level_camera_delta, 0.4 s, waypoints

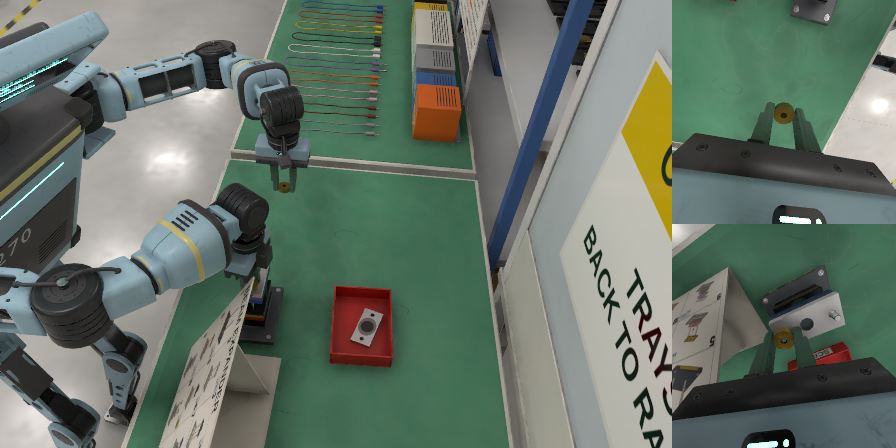R -135 886 707, 1 100 -1, 30 1 95, 25. L -84 835 953, 0 100 -1, -99 0 11, 27. Base. Camera 1041, 3 71 71, 100 -4 0

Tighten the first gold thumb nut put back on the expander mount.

R500500499501580499490 L500500500500500500493 B500500500
